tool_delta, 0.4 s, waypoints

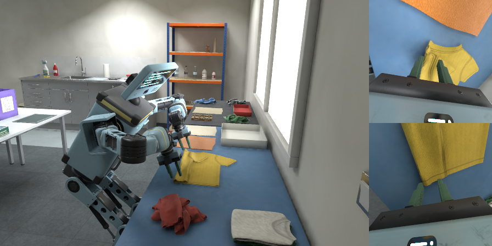R -34 619 1251, 34 94 -6, 93 -35 -15, 35. L 21 619 1636, 35 94 -5, 93 -35 -14, 35. Base. Camera 662, 0 27 96, 100 -2 0

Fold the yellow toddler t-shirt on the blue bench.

R500513466509500500500 L500513467509500500500 B500500500
